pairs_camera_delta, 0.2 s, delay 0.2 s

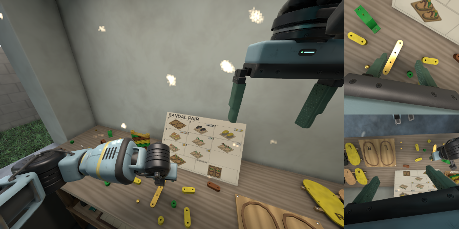R 178 6 215, 0 90 43, -99 -7 15, 110. L -36 267 484, 2 67 74, 99 6 -8, 66. Base. Camera 549, 0 -90 -43

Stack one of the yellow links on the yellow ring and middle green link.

R: position x=+0 y=+0 z=+0 | L: position x=+92 y=+17 z=-12 rotation rx=-0.1 ry=-2.1 rz=-0.9 | base forward=+0 left=+0 turn_left=+0.0
